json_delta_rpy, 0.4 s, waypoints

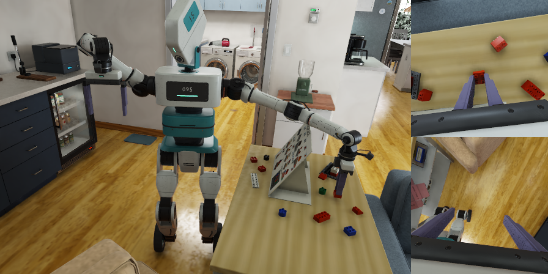R 407 -303 394, 0 0 -100, 0 -100 0, 128. L 400 708 55, 0 1 -100, 97 -24 0, 25. Base. Camera 1542 114 812, -91 -1 -41, -3 100 3

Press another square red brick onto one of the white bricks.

{"right": {"position": {"x": 0.3, "y": 0.1, "z": -0.1}}, "left": {"position": {"x": -91.1, "y": 27.6, "z": 29.0}, "rotation": {"roll": -0.2, "pitch": 0.0, "yaw": 27.9}, "grip": 0.00}, "base": {"forward": 0.1, "left": -0.1, "turn_left": 0.0}}
